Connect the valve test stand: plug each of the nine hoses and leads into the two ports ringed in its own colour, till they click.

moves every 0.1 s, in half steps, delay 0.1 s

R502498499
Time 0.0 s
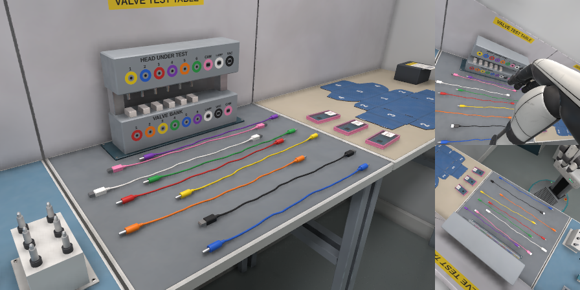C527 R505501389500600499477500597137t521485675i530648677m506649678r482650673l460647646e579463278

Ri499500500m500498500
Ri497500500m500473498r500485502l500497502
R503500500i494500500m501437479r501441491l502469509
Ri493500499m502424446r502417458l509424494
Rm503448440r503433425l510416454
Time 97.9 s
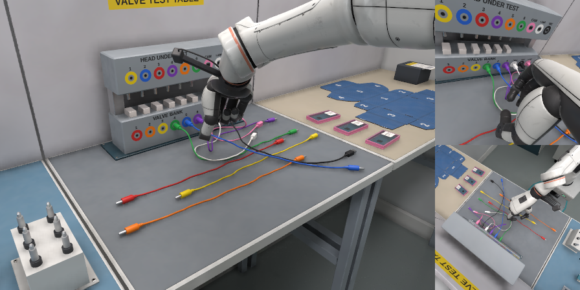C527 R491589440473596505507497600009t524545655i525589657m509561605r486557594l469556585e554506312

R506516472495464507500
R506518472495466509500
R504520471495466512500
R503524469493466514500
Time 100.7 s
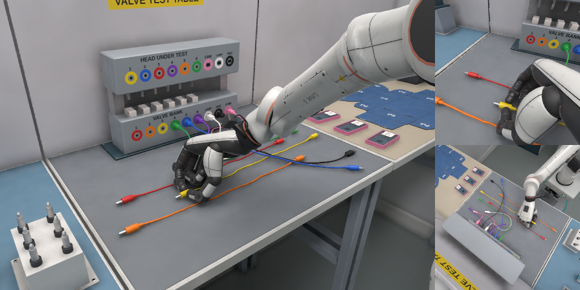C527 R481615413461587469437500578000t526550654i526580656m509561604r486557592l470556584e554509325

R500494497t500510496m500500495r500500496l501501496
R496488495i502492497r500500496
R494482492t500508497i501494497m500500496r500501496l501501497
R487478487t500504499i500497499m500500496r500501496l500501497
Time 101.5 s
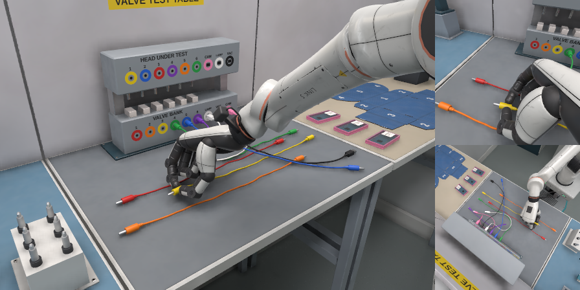C527 R476611410461587468437500578000t525551654i526580656m509562592r486559582l470559575e554508321

R474468509505524488500
R481468524506530485500t501504498m500501499r499502499
R488474533507530484500t501506498i501495498
R493480539507530484500t500507497i501494497
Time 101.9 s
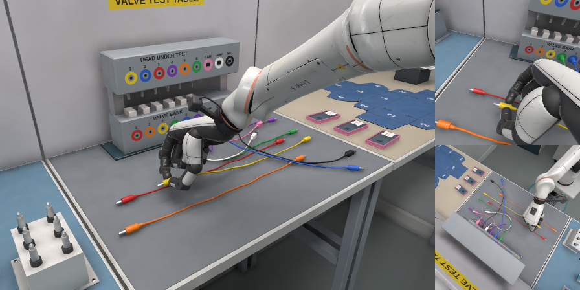C527 R472606412464590476450503586000t525551654i526580656m509564590r485560580l469559573e554506314

R495480541507530486500i501493497m500500499
R496484539505530488500t501508496i502492496
R497486541504530486500
R498488545505532488500t501509496i501492496
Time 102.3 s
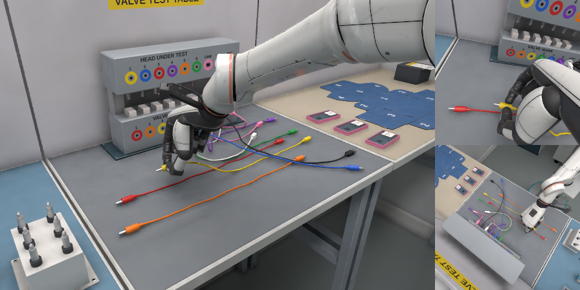C527 R471602421470594487471504596000t525551654i526579656m509564589r485561580l469559573e552506314

R500490547507536489500
R502492553506542492500
R503492557506546495500
R504496559512548498500
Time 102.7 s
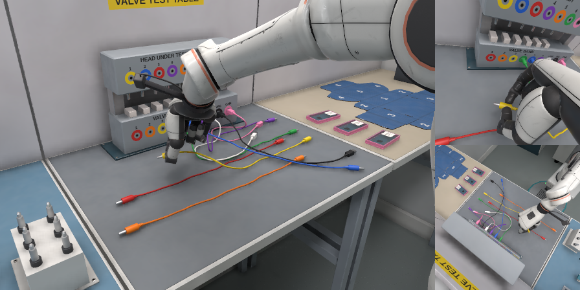C527 R470600432474597498499502600000t525551654i526579656m509564589r485561580l469559573e547508318

R506498557517550502500
R505502556519552505500
R505506556524554507500
R502510556529554507500
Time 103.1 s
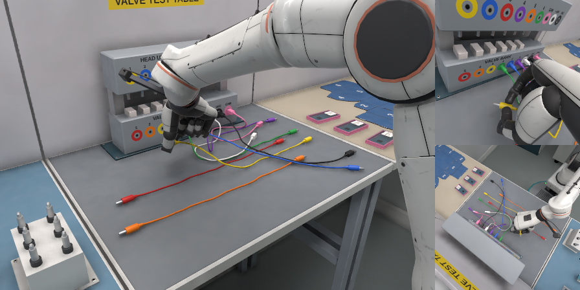C527 R471600446475595517536493593000t525551654i526579656m509564589r485561580l469559573e540512324

R496512552534554503500
R491512549533550502500
R486512546526540500500
R485512538516528497500
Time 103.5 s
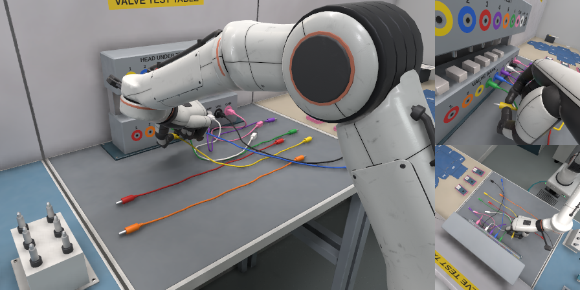C527 R470601460483587545569478569000t525551654i526579656m509564589r485561580l469559573e528520332

R489508525
R495504512
R498500504t501508497r500501499
R501500502t501505498i501495498l500500499
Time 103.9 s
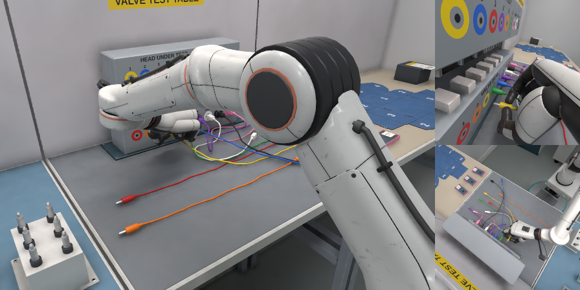C527 R468603466490584553577473558000t525551654i526579656m509564589r485561580l469559573e520528338

Rt501504499i500496499
Rl501500500
R502498499i501496498m500500501r500500501l501500501
hold
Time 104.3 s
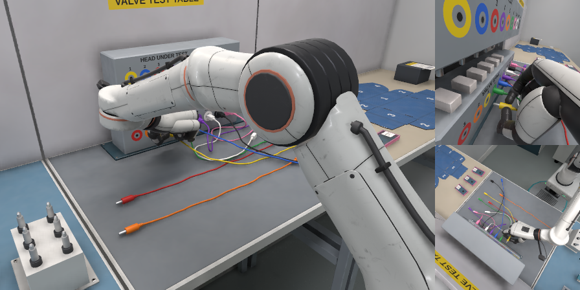C527 R467603466490584553577472558000t525551655i526580657m509564589r486561579l469559572e520529339

R500498503501504502500
R496498508503510503500
R493498511504512502500
R493498511504508502500
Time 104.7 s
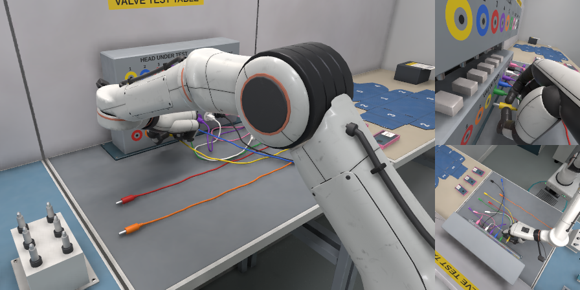C527 R467603467491584554579473555000t525551655i526580657m509564590r486561580l469559573e519531340

R495498509501504502500
R498498507
R498498507
R498496507
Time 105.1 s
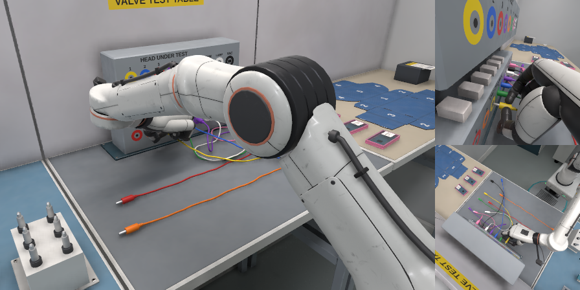C527 R465603469493583555581473551000t525551655i526580657m509564590r486561580l469559573e516534342

R498496504
R500498503
hold
Rt502505498i501495498
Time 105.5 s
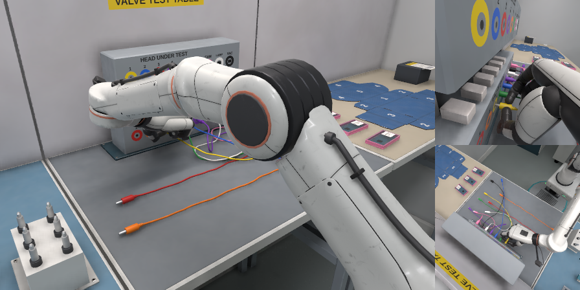C527 R465603471493583555581473551000t525551655i526580657m509564590r486561580l469559573e515535343

Rt502506497i501494497r500500499
R500498500t502510496i501491495r500499500
R498498501t503516493i503486492m500500501l501499501
R497498503t504520490i504482489
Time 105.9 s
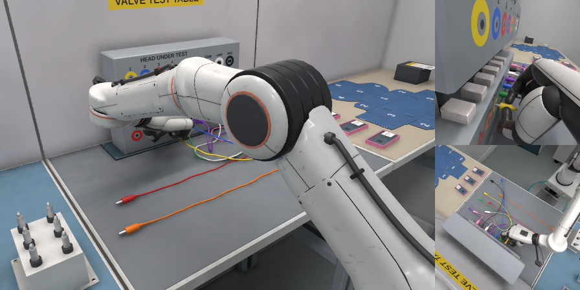C527 R464603471493583555581473551000t525551654i526579656m509564590r486561580l469559573e515535343

R498498504m500500499r500501499l501500500
R497498505i503481489l500501499
R498498507
R499498506t504520490
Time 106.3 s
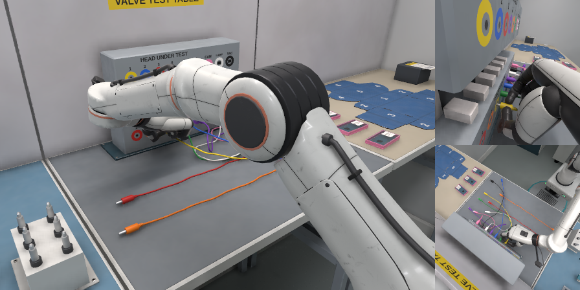C527 R464603471493583555581473552000t524552654i526579656m509564589r486561580l469559573e515536343

hold
hold
R501498502t503512494i502488494
R502498499t500502499i500498499
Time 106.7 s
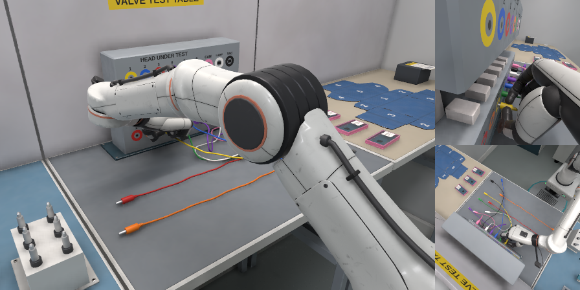C527 R464603472493583555581473552000t524552654i526579656m509564589r486561580l469560572e515537344

Rt500499500i500501500
Rt500498500i500502500
R503498497t500498500i500502500
R508498494501498502500t500497500i500502500
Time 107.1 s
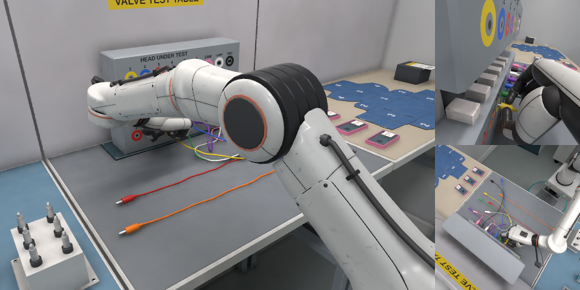C527 R463603472493583555581473552000t524551655i526581657m509564589r486561580l469560572e515537343

R513500487501494502500t500499500
R518500480501492502500t500504500i500497500m500498516r500496514l501496512
R516502479503490503500t500506500i500495500
R514502483503492503500i500495500
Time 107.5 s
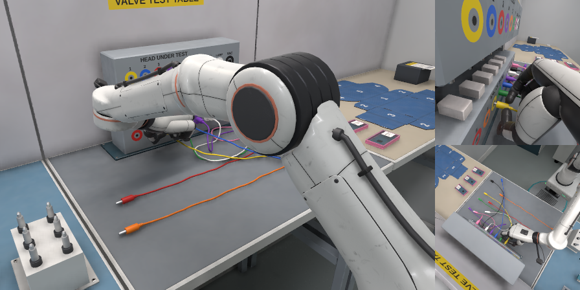C527 R465603469490582556580473554001t524550655i526582657m509562593r486559583l469558575e518532341

R510500490501496502500t501504500i501495500
R505498496500498500500t500503500i500501500
R500496500t500504500
R497494503t500504500
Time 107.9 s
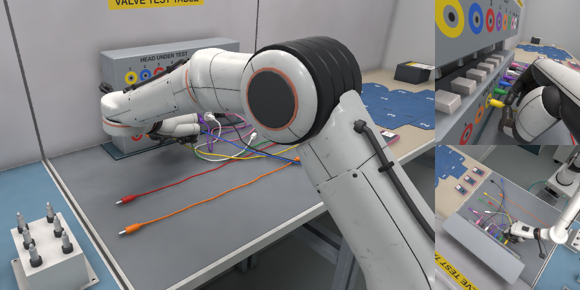C527 R467604467487581557577473557000t524556655i526577657m509561605r486557594l469555584e521528338

R494494505t500504500
R494496508t500501500
R490498510t501502498i501495498m500500499r500500499l501500499
R487498513m500500497r500500498l501500498
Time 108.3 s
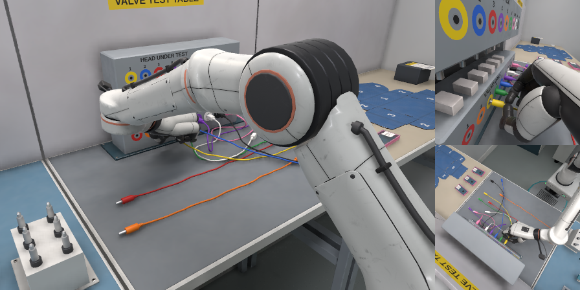C527 R466603468487581556578473557000t523559655i526580657m509562605r486557594l469555584e520529339

R486496511t502503498r500500497
R486492511i501494498m500500497r500500497l500501498
hold
Rt501505498i501494498m500500497r500501498l500501498
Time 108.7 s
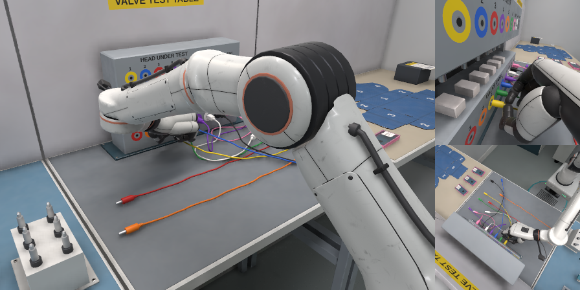C527 R465603469487581557578473557000t524558654i526579656m509562602r486557591l470556582e519530339

Rt501506497r500501498
Ri501493497l501500498
Rt501505498i501494498
R497496503t500502499i500498499l500500501
R503498497t500499500i500501500m500500501r500500501
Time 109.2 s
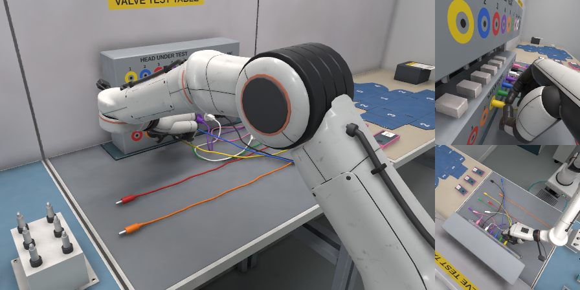C527 R465603469487581557578473557000t524558654i526579656m509562599r486558588l470557579e519530340

R506498495t500498500
R506496492t500497500i500503500
R510490490t500492500i499506500m500500502r500499502l500499501
R511482485t501489500i499509500m499500503r500500503l500500502
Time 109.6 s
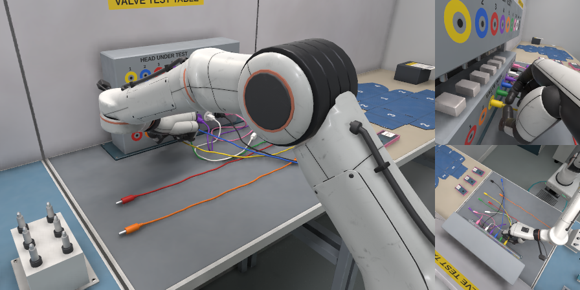C527 R466603468487581557577473557000t524556654i526581656m509562600r486558589l469557581e520529339

R516468479i499506500m499500503l500500502
R523458471m500500503r500500503l501500502
R534450459
R539450450497498500500m500500502l501499501
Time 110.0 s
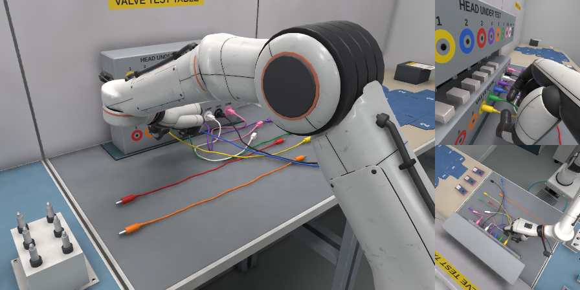C527 R470595463486581557577473557009t524545654i525588656m509562604r486558593l470556583e524524334

R534454444487482503500
R527464441475464505500
R521476441468454503500
R511488444467452501500
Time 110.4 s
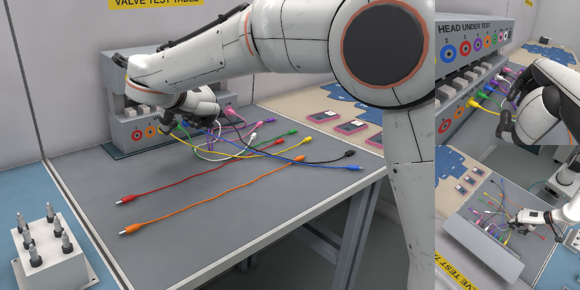C527 R476587450476587544566482573009t524545654i525589656m509562605r486557594l470555584e537512322

R503494443469450500500
R497498440473450499500
R495504437477450498500
R495508434483450498500
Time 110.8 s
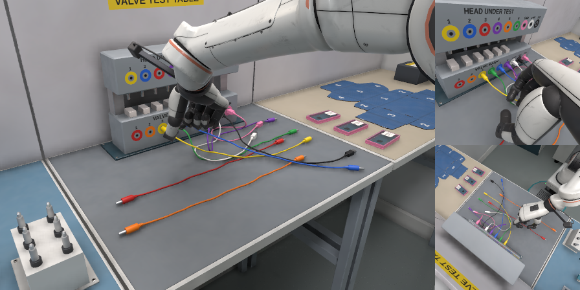C527 R475587435466593513534499594009t524545654i525589656m509562605r486557594l470555584e548507313

R494512433487450500500
R491518430493450504500
R490520431495452507500
R491522435496456508500
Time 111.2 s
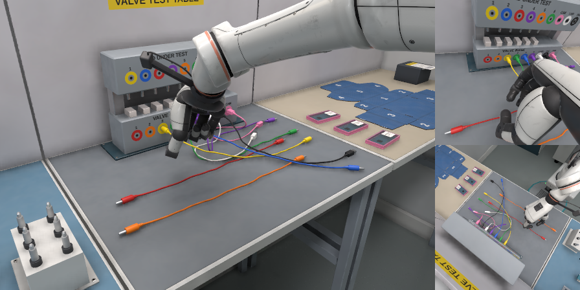C527 R473591419465594493497506600009t524545654i525589656m509562605r486557594l470555584e554505306

R492522440499460508500
R491524442500462513500
R491526442499462514500
R491530445499464514500
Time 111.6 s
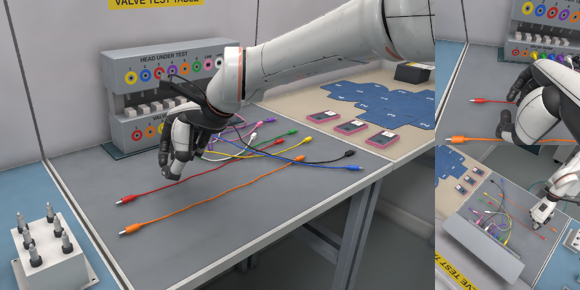C527 R470596405463591482467505594009t524545654i525589656m509562605r486557594l470555584e558504302

R488530445499466514500
R486534452499470514500
R485536460499472511500
R490526475498482507500
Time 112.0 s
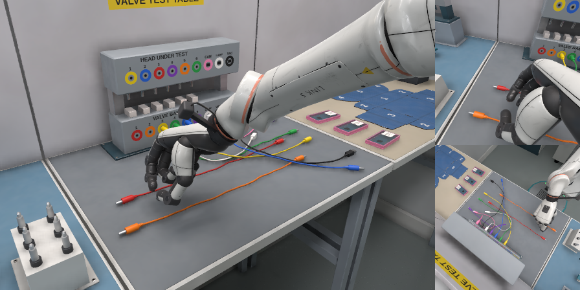C527 R467603393460588473445500583009t524545654i525589656m509562605r486557594l470555584e558504302

R497512490
hold
hold
R487506487
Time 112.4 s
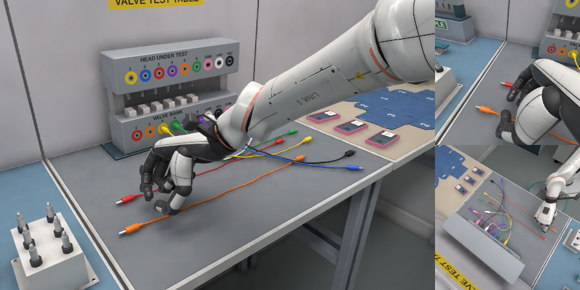C527 R466606391460587471440500580009t524545654i525589656m509562605r486557594l470555584e557504304

R471514475500502500500
R461524465500504500500
R462528464500504500500t500503500i500498500
R475532476t500505500i500496500
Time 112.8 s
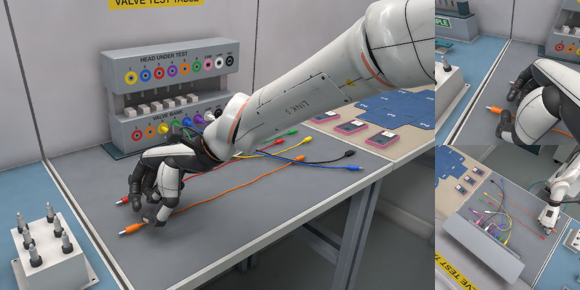C527 R459610385460587471442500581009t524545654i525589656m509562605r486557594l470555584e556504304

R491532489500502500500i501495500
R500524497t500503500i501495500
R502512499t500502500i501495500
R502508499i500495500
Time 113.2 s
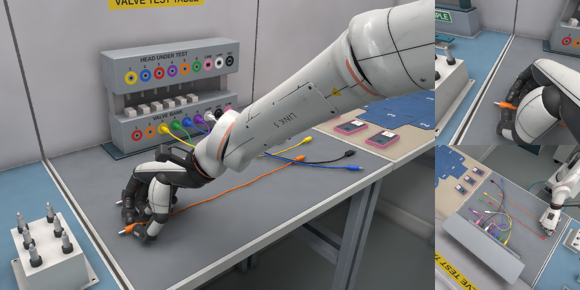C527 R457615383459587471443500582002t525550654i526583656m509562605r486557594l470555584e554505306

Rt499503500i499499500
Rt499501499i500498499
R502508499t500506497i501493497m500500496r499500497l500501498
Rt501511495i502488494m500499495r499500496l501500496
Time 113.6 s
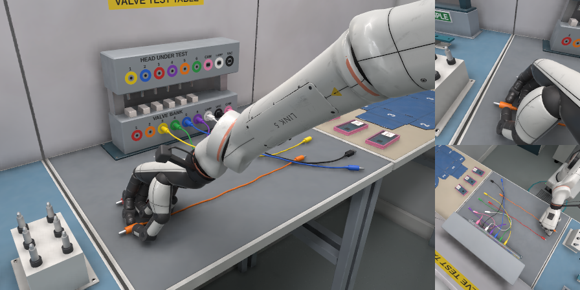C527 R457615383459587471443500582000t525550654i526581656m509562605r486557594l470555584e554505306

R502502499i502490495m500500495r500500496l501501496
R502496499m500500495r500500496l501501496
R502486499t500509497i501492497m500500495r500500496l501501497
R500476500t500507498i501494498m500500496r500501496l500501497
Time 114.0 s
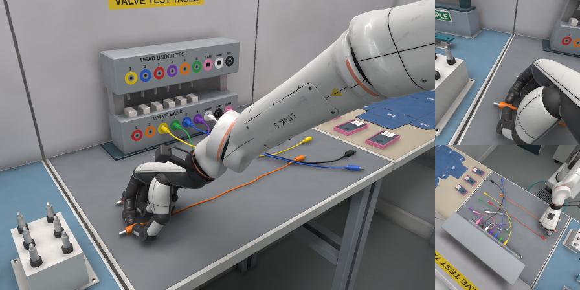C527 R457615383459587471443500582000t525551653i526579655m509562598r486557588l470557579e554505306

R501466502t500504499i500497499m500500496r500501496l500501497
R503458503500502500500t500503499i500498499m500500496r500501496l500501497
R504452517500512497500i500497498m500500496r500501496l500501497
R505454535501522492500t501504498i501496498m500501497l500501497
